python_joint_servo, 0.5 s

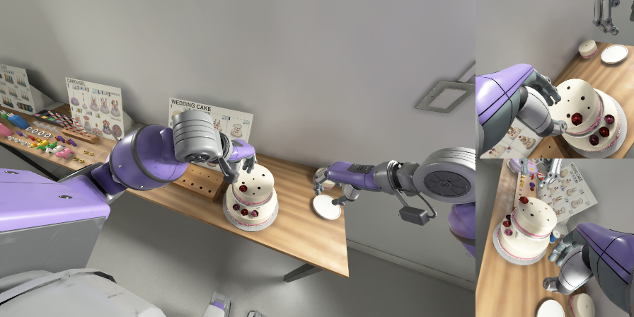R joints 49 55 -41 124 72 -69 -7, 386 -131 245, 0 1 -100, 50 86 1, 30, tips 15 24 125, 23 69 125, 6 70 125, -10 40 66. L joints 43 44 -38 142 38 -94 42, 359 111 268, 2 1 -100, -93 38 -1, 35, tips 15 -22 124, 24 -71 126, 7 -72 126, -10 -40 66. Torso joints 521. Base. Head 20 48. Camera 99 27 635, 63 23 -74, 34 -94 0
right.servo_j([0.855, 0.960, -0.724, 2.156, 1.255, -1.197, -0.120])
right.gripper.move(0.030)
right.move_thumb(0.015, 0.024, 0.125)
right.move_index(0.023, 0.069, 0.125)
right.move_middle(0.006, 0.070, 0.125)
right.move_ring(-0.010, 0.040, 0.066)
left.servo_j([0.758, 0.775, -0.670, 2.481, 0.661, -1.645, 0.725])
left.gripper.move(0.035)
left.move_thumb(0.015, -0.022, 0.124)
left.move_index(0.024, -0.071, 0.126)
left.move_middle(0.007, -0.072, 0.126)
left.move_ring(-0.010, -0.040, 0.066)
torso.move(0.521)
base.move(0.000, 0.000, 0.000)
head.move(0.351, 0.839)

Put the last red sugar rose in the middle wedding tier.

right.servo_j([0.854, 0.961, -0.724, 2.155, 1.256, -1.197, -0.121])
left.servo_j([0.591, 1.044, -0.442, 2.356, 0.867, -1.351, 0.539])
left.move_thumb(0.014, -0.022, 0.124)
left.move_ring(-0.010, -0.040, 0.065)
